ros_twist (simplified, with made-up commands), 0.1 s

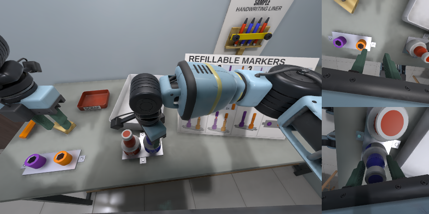R 412 25 852, 0 0 -100, 86 50 0, 51. L 408 283 954, 0 0 -100, 0 -100 0, 39. Base. Camera 214 -2 1240, 66 -2 -75, -3 -100 0

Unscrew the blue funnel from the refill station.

right_twist: {linear: {x: 0.000, y: 0.000, z: 0.000}, angular: {x: 0.00, y: 0.00, z: 1.93}}
right_gripper: {position: 0.030}
left_twist: {linear: {x: 0.000, y: 0.000, z: 0.000}, angular: {x: 0.00, y: 0.00, z: 0.00}}
left_gripper: {position: 0.039}
cmd_vel: {linear: {x: 0.000, y: 0.000}, angular: {z: 0.00}}
